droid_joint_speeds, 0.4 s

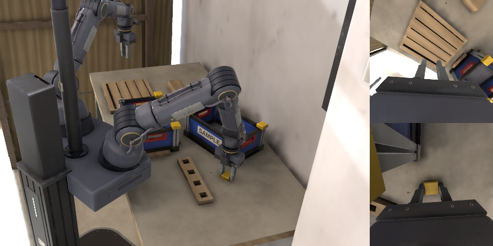R joints 37 46 11 103 -54 32 11, 417 -373 -6, 0 0 -100, 10 -99 0, 37. L joints -5 44 -39 64 8 71 -27, 561 398 223, 0 0 -100, -1 -100 0, 26. Torso joints 581. Base. Camera -705 -1095 1086, 64 55 -54, 67 -74 4

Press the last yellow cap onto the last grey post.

[0.01, -0.03, 0.02, 0.00, 0.03, 0.03, -0.02, 0.77, 0.00, 0.00, 0.00, 0.00, 0.00, 0.00, 0.00, 0.76, 0.000, 0.000, 0.000, 0.000]
